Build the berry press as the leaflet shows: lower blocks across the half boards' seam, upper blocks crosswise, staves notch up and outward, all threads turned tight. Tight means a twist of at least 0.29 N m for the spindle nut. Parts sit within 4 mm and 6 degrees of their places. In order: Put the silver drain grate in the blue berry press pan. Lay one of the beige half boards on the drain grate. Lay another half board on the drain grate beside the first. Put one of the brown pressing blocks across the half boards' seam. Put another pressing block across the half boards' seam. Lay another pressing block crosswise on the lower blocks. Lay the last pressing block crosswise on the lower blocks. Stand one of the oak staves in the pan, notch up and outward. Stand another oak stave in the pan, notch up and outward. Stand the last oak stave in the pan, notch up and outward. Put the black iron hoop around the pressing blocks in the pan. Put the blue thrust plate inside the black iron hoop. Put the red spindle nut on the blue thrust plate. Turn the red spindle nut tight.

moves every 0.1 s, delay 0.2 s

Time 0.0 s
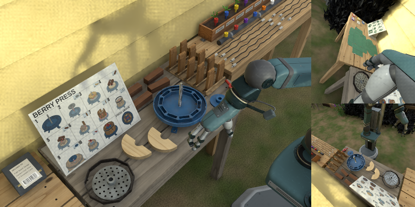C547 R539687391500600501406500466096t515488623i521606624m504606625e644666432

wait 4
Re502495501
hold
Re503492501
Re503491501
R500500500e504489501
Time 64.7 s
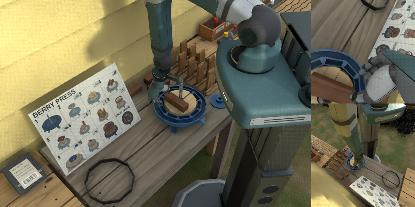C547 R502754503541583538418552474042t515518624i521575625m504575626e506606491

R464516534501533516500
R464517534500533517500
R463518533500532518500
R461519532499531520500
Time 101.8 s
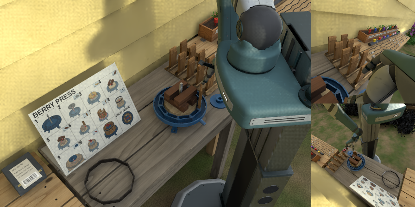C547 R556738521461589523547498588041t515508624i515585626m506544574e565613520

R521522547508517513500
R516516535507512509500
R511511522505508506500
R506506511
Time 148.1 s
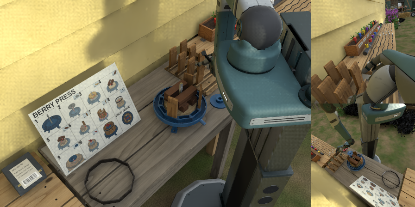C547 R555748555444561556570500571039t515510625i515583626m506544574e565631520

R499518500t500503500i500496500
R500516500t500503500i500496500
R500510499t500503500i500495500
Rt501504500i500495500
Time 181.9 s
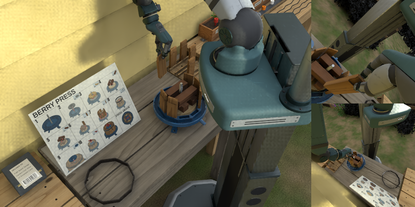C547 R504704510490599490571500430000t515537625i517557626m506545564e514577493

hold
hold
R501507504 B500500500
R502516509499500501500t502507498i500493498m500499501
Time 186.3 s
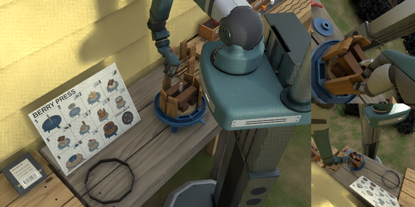C547 R512742521479596482573503432000t516537625i516557626m507544565e518612509

R499504502499501498500
R499505502498501498500
R498504502498501498500
R498504502
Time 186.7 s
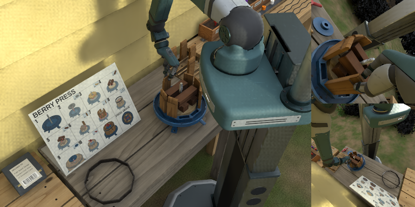C547 R511744521481596480572500431000t516537625i516557626m507544565e517616510

R499503502499501499500
R499502501
R500501500
R500500500500500500500
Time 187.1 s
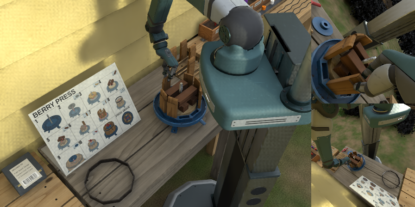C547 R511745522483596479572497430000t516537625i516557626m507544565e517619510

hold
Rt500507498i501493498
Rt500503499i501497499
Rt500499500i500501500
Rt500497500i499503500
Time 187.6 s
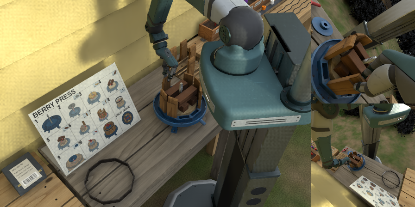C547 R511745522483596478572497430000t515537625i516557626m507544565e517619510

Rt500495500i499504500
Rt500488499i499511499m500500502
Rt500491500i499509500
Rt500495500i500506500m500497505
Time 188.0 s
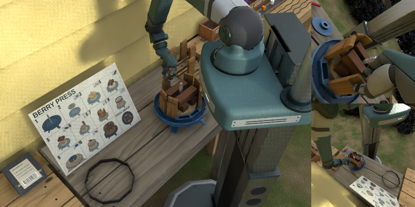C547 R511745522483596479572497430011t515528624i515565626m507544566e517619510

Rm500498505
hold
Rm500500502
R501493501m500501502
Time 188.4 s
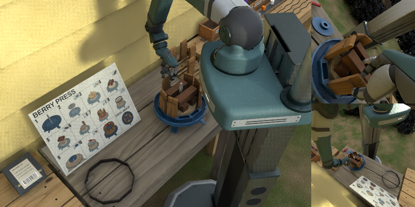C547 R511745522483596479572497430014t515526625i515568626m507542571e517619510

R503485503500501500500
R505477508500500503500
R507472513501497507500m499501501
R508474520503490515500m499501501
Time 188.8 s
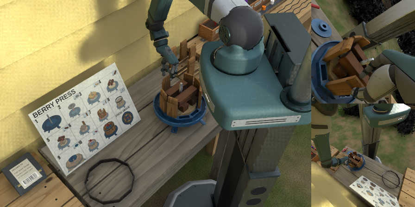C547 R512739524481596479572499430015t515526625i515568626m507543573e519614510

R508482525505482522500m500501501
R508491527507477524500
R507497527509474523500
R504502527510472522500
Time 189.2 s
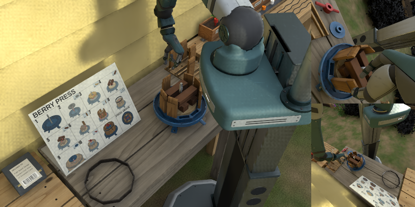C547 R514732533461589478582523448015t515526625i515568626m506543574e526603511

R503504526511470520500
R503505525512469517500
R502505525513469515500
R501506525514468512500
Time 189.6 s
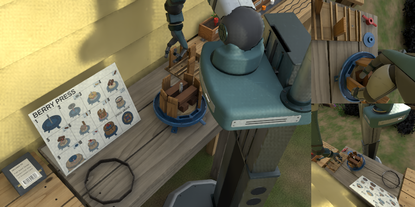C547 R516733544447580471584553490015t515526625i515568626m507544574e533600513

R501506524514468510500
R501506523514467508500
R501506523515467506500
R500506523516467504500
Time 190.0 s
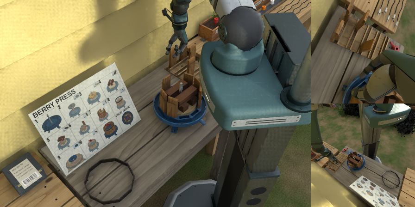C547 R517736555452579461565562544015t515526625i515568626m507544574e536601514

R500505523516467502500
R500505522515467500500
R500506521516467498500
R500506520517467497500
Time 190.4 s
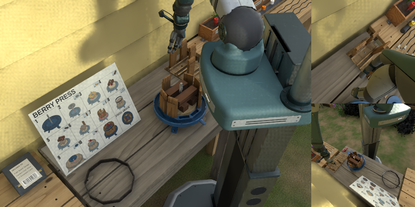C547 R517738564467585459538551577015t515526625i515568626m507544574e537604515

R500506520517468495500
R499506519517468493500
R499506518517468491500
R499507518517469490500
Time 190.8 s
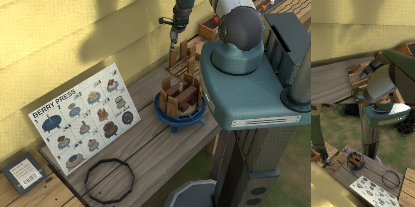C547 R518741574494596474494526596015t515526625i515568626m507544574e537607516

R500508518518470488500
R500508517518471487500
R501509516518472486500
R501510516518473485500
